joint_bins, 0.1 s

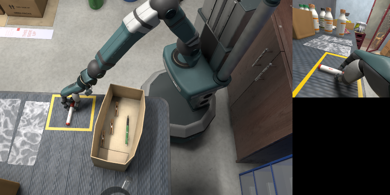R joints -4 23 112 -2 46, 661 77 756, 27 45 -85, 86 -52 -1, 4, tips 15 32 124, 16 60 125, 7 44 69. Torso joints 369. Camera 544 571 1745, -20 -39 -90, -93 37 4

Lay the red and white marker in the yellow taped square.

128 128 128 128 128 7 127 126 128 128 129 128 128 128 128 128
